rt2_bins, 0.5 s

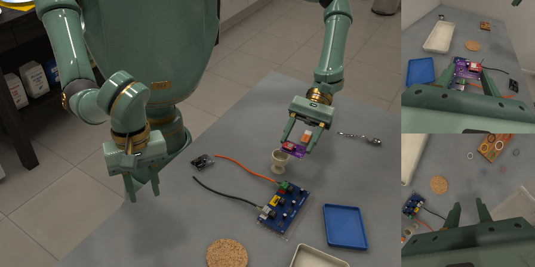R 572 -102 229, 18 5 -98, 9 -100 -3, 36. L 446 301 159, 59 -64 -50, -74 -67 -2, 59. Base. Camera 1061 -112 798, -73 19 -66, 24 97 1

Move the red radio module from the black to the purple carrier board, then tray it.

0 128 128 128 128 128 128 171 125 131 128 128 128 129 142 129 127 126
